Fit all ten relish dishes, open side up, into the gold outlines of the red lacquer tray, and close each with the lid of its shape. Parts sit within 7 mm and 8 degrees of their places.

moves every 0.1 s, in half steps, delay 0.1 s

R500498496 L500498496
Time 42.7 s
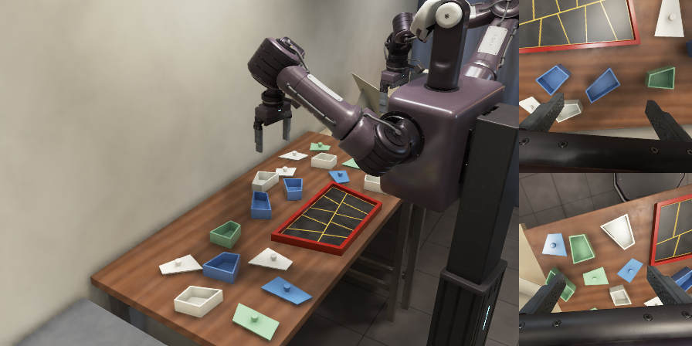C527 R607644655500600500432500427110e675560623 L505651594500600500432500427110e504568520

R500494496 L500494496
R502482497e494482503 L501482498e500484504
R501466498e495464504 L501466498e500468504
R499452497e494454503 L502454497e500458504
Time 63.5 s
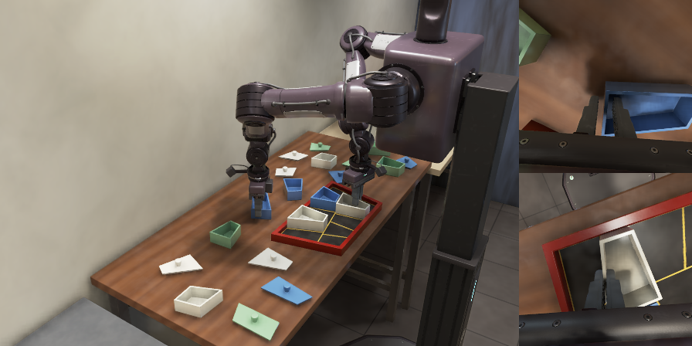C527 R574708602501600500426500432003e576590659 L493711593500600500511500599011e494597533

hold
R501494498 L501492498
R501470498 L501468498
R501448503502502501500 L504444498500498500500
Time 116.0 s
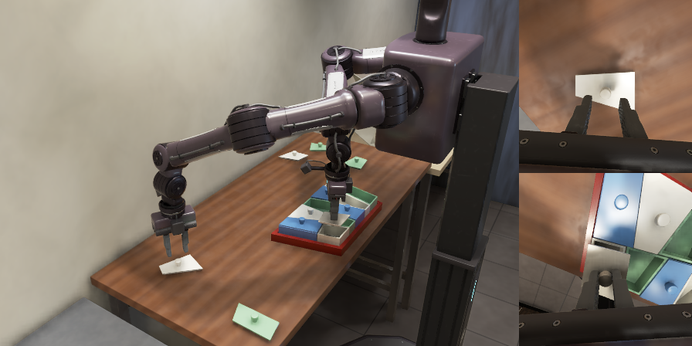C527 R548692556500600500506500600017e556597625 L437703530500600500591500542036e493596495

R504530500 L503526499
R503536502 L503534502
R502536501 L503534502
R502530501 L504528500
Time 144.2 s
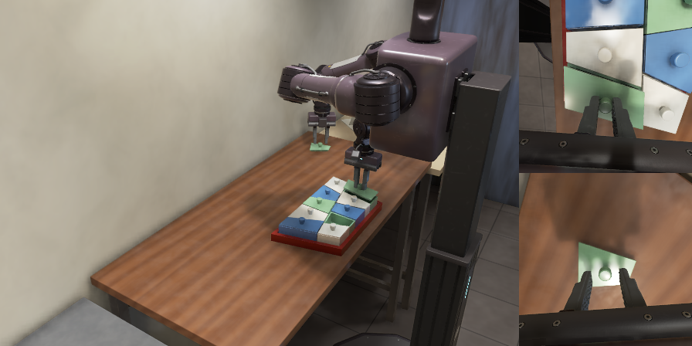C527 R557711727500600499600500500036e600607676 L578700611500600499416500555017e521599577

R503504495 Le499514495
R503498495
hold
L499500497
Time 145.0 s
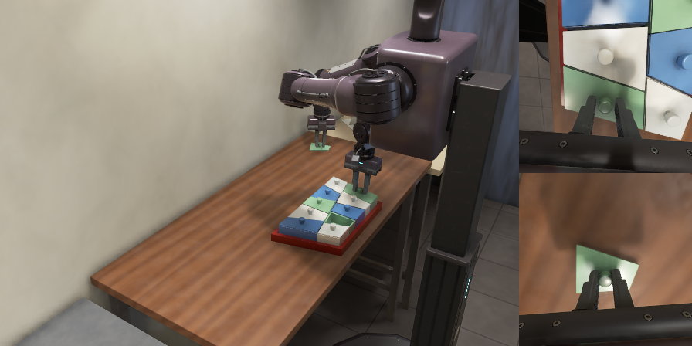C527 R557713727500600499600500500017e598608675 L578702611499600500416499555032e521601576

hold
R504492493500500500500 L501494498
R504468493 L501470498
R503442490 L499444495
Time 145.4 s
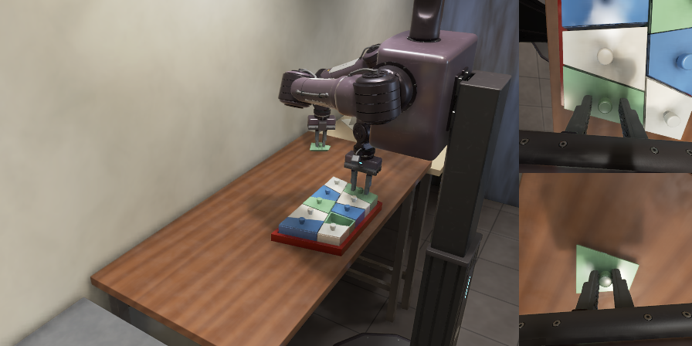C527 R557713727499600500600501500017e599607675 L578701611499600500416499555036e521601576

R501430475 L490434485
R502432453500502500500 L477440471
R501430427500504500500 L459460458e455458470
R500432408498504499500 L447482447e451450465
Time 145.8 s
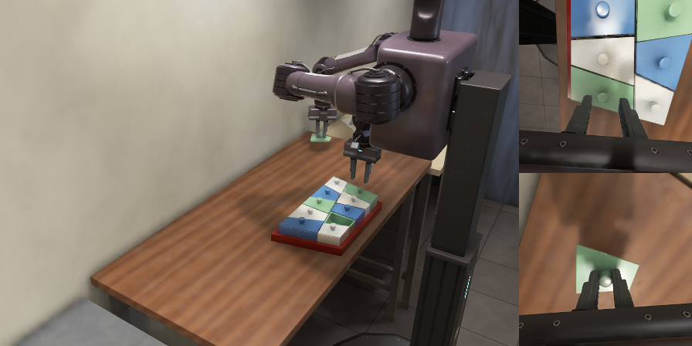C527 R557698721499600500600501499017e615595682 L574687607500600501416499555036e513592571

R500456396498504499500e542484508 L443496439e447466456
R500484392498504499500 L439498437498500499500e445484443
R497496392500504500500 L438498439e448486438
R499502393498504499500 L438502439e452488435
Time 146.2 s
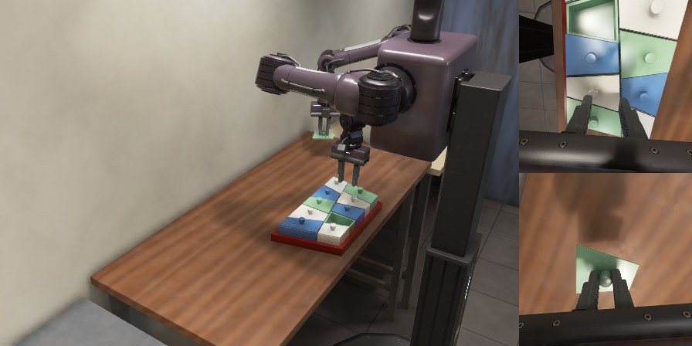C527 R557690701499600500600501496017e623593683 L562686596500600500416500555036e504587563

R501500394498504499500e500502500 L440500440e456486429
R501498394500504500500e498512499 L441500438e459486423
R501498394500504500500e492516498 L441498438e461496411
R501498394498504499500e482510499 L441498438
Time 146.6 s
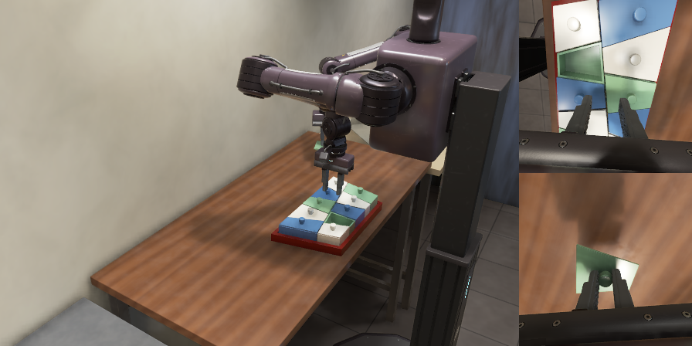C527 R556690675500600501600500492017e624595682 L547686581500600500416500555036e491584541

R499500393498504499500e470508499 L439502437
R498498395500504500500e464512498 L438500439
R500498396500504500500e456510496 L438498439
R500498396500504500500e441498494 L441498438
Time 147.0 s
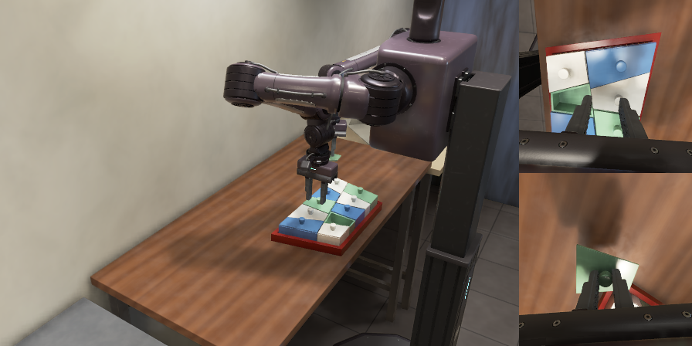C527 R556690655500600500599500489017e620596682 L535686569500600500416500555036e487582525

R501498394500504500500e430494490 L441500438e503502386
R500498396500504500500e421492485 L441500438e511518380
R500500396500504500500e412486477 L439500437e524520382
R500498396500506500500e408494468 L438500439
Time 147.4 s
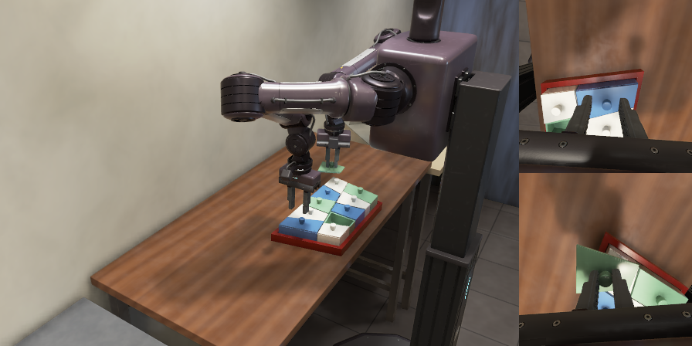C527 R556690629500600500599500486017e600595678 L519686554500600500417500555036e490584493

R500498396e404492459 L440500440
R501500397498504499500e404492450 L442498441
R501498397497506501500e406486439 L442498441e545516417
R503498398500506500500e411498430 L442498441
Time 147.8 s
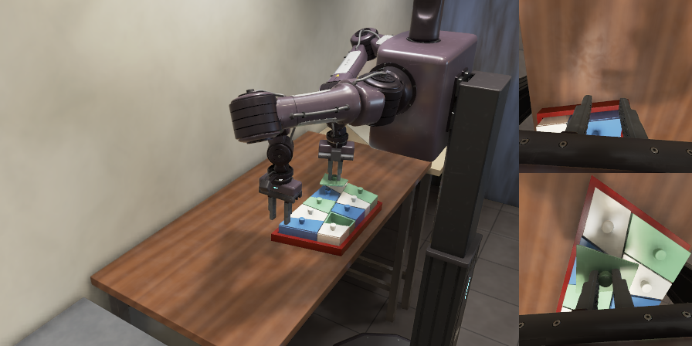C527 R555690609500600500598500483017e583594670 L507686543500600500416500555036e496584478

R501498397500504500500e417502420 L443498439
R500500399499504502500e424496415 L441498443
R502502404500504500500e435502412 L444500445
R502504411498504499500e446494409 L450498451
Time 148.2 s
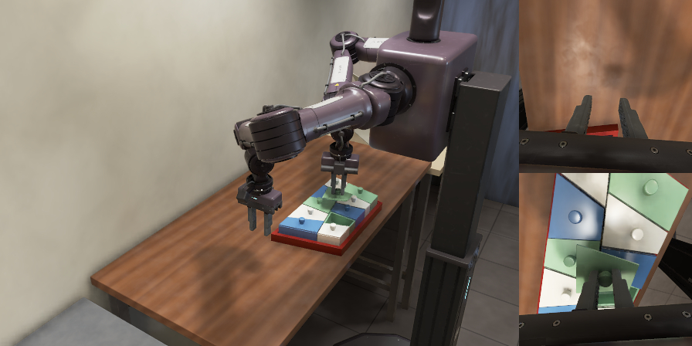C527 R555690585500600500598500479017e564593652 L493686529500600500416500555036e506587463

R503504435e464488431 L464498463
R504502461499502502500 L478498478
R503500483 L491496492
hold
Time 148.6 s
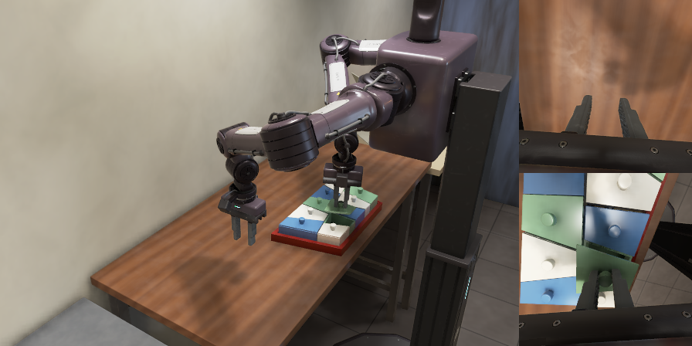C527 R555691570500600500597500476017e555592637 L484687520500600500416500555036e511587459

L503498502
hold
hold
hold
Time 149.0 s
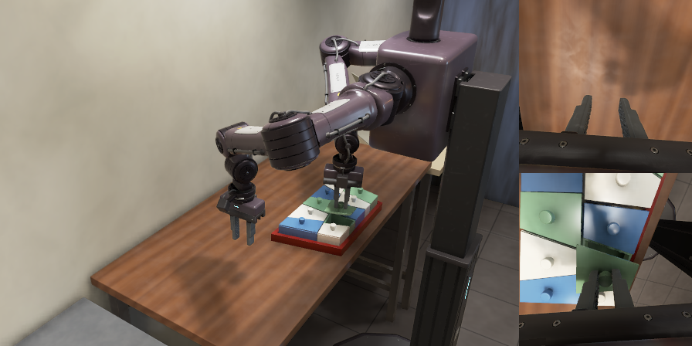C527 R555691570500600500597500476017e555592637 L484686520500600500416500555036e511587459

L504498500
R504500505 L505498503
hold
hold
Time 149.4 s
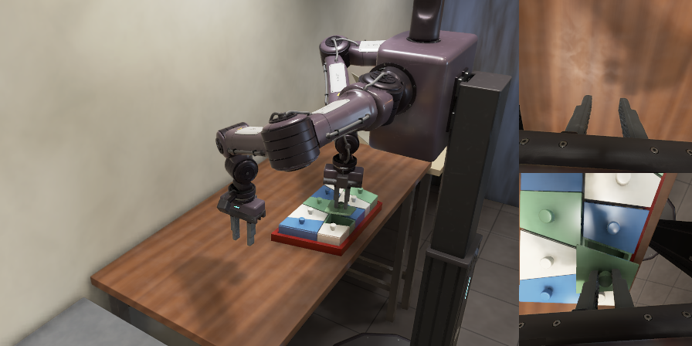C527 R555692570500600500597500476017e555592637 L484687520500600500416500555036e511587459

hold
hold
R501514498
R500530496
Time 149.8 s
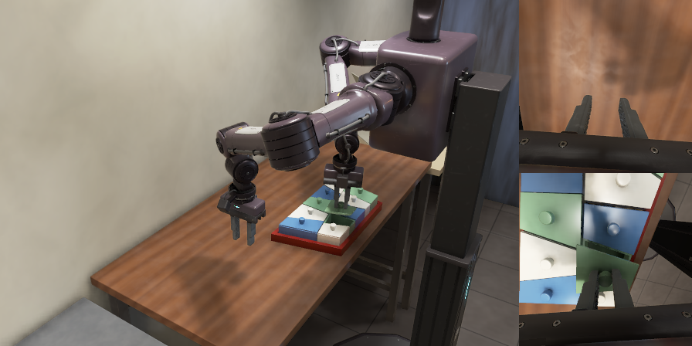C527 R555693570500600500597500477017e555593637 L484687520500600500416500555036e511587459

R502536497
R502538501
R502530501
R502520501500500500519
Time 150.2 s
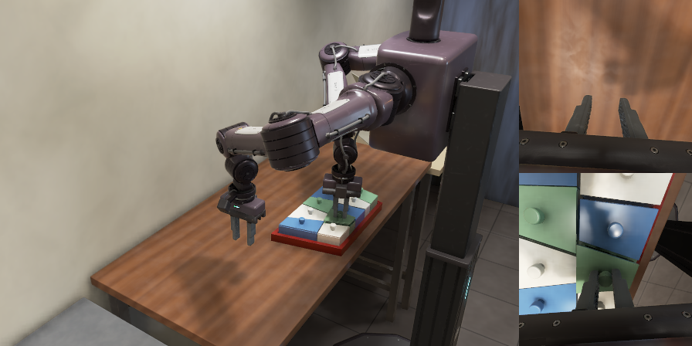C527 R555700570500600500597500476017e555597635 L484687520500600500416500555036e511587459

R503510502
hold
hold
hold
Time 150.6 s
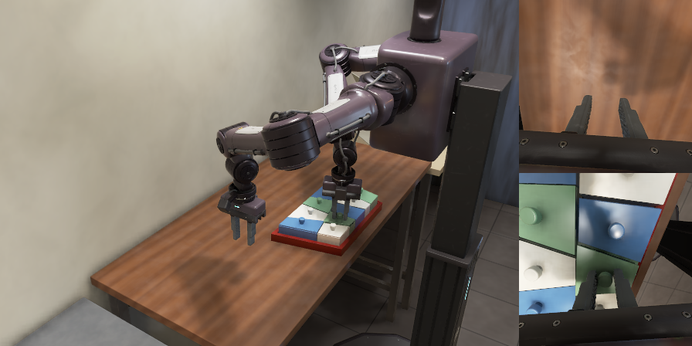C527 R555702570500600500597500477029e555598635 L484687520500600500416500555036e511587459

hold
R501500503
R502476501
R497448505
R477434519
